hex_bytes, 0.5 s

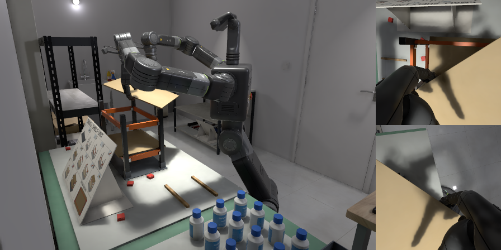R -215 185 1360, -16 78 -60, 29 62 73, 96, tips 15 -12 123, 24 105 124, 6 107 125, -10 40 66, -21 39 59. L -259 194 1212, 24 69 69, 14 -72 68, 96, tips 15 13 123, 24 -104 124, 6 -106 125, -10 -40 66, -21 -39 60. Base. Camera 598, 0 30 95, 100 0 0

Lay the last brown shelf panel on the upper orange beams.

8018047FC80080080016780080080080080080080080080080080080080080080080180580480080080015B8008008008008008008008008008008008008008008008317FF78C
